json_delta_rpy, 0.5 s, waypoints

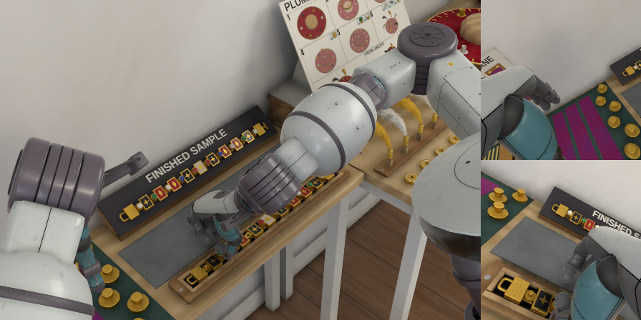R 670 21 810, 1 12 -99, 100 -4 0, 8, tips 24 39 130, 26 81 136, 9 54 93. L 640 321 1079, 0 0 -100, -100 0 0, 119, tips 22 14 152, 30 -130 154, 6 -130 154. Base. Camera 72 514 1689, 55 -53 -64, -72 -69 -5

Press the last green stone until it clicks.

{"right": {"position": {"x": 1.0, "y": -8.1, "z": 14.0}, "rotation": {"roll": -0.4, "pitch": -0.3, "yaw": -0.1}, "grip": 0.14, "thumb": {"thumb_x": 0.0, "thumb_y": -8.4, "thumb_z": 7.6}, "index": {"index_x": 0.0, "index_y": 0.1, "index_z": 0.0}, "middle": {"middle_x": 0.0, "middle_y": -0.2, "middle_z": -0.8}}, "left": {"position": {"x": 1.4, "y": 0.2, "z": -0.5}}, "base": {"forward": -0.1, "left": 0.1, "turn_left": 0.0}}
